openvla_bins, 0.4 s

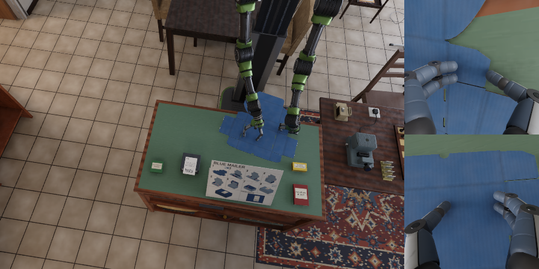R 344 15 1975, -30 81 50, -93 -37 5, 76, tips 0 -46 146, 12 46 147, -12 47 147. L 597 -27 2024, -19 17 97, 92 39 11, 44, tips 0 31 129, 12 -30 131, -12 -30 131. Base. Camera 1797, 5 -42 -90

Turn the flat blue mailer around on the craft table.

128 128 128 128 127 127 161 128 127 128 128 128 128 128 127 127 122 126 129 128 128 128 68 128 127 128 128 128 128 128 128 128 128 128 128
